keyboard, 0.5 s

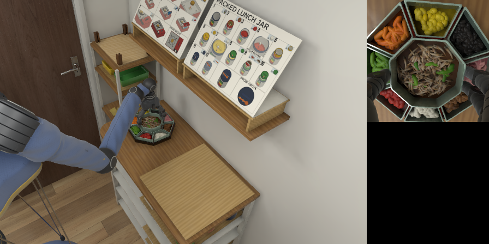R -141 1298 1374, 0 100 1, 84 -1 54, 131, tips 0 -79 177, 15 75 178, -15 75 178. Base. Camera 1369, 3 69 72, 100 -4 0

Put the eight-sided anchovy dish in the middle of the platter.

> f7 x15 index 0 -2 0
